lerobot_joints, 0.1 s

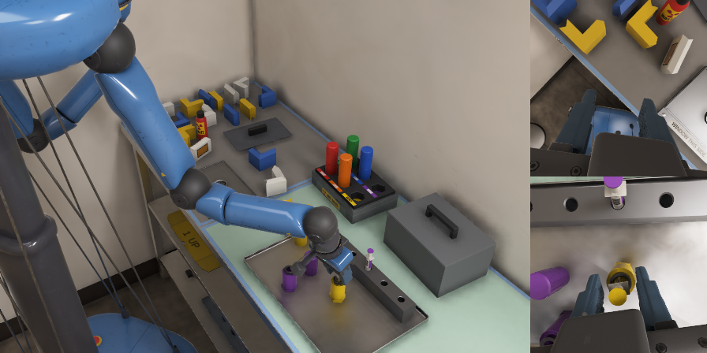R joints 91 19 78 18 -89 -64, 144 -723 94, 31 -15 -94, -43 -90 0, 38. L joints -32 6 119 -11 -107 27, 457 26 213, 34 0 -94, 0 -100 0, 50. Torso joints 825. Base. Camera -739 -946 1104, 71 33 -62, 40 -91 -3
{"right_j1.pos": 90.7, "right_j2.pos": 19.4, "right_j3.pos": 78.1, "right_j4.pos": 18.1, "right_j5.pos": -88.9, "right_j6.pos": -64.5, "right_grip.pos": 40, "left_j1.pos": -32.3, "left_j2.pos": 5.8, "left_j3.pos": 119.0, "left_j4.pos": -11.2, "left_j5.pos": -107.4, "left_j6.pos": 27.3, "left_grip.pos": 53, "t1.pos": 825.1, "forward.pos": 0.0, "left.pos": 0.0, "turn_left.pos": 0.0}

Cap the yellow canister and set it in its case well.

{"right_j1.pos": 90.6, "right_j2.pos": 19.4, "right_j3.pos": 78.0, "right_j4.pos": 18.1, "right_j5.pos": -88.8, "right_j6.pos": -64.5, "right_grip.pos": 40, "left_j1.pos": -32.3, "left_j2.pos": 5.8, "left_j3.pos": 119.0, "left_j4.pos": -11.2, "left_j5.pos": -107.4, "left_j6.pos": 27.3, "left_grip.pos": 53, "t1.pos": 825.1, "forward.pos": 0.0, "left.pos": 0.1, "turn_left.pos": 0.0}
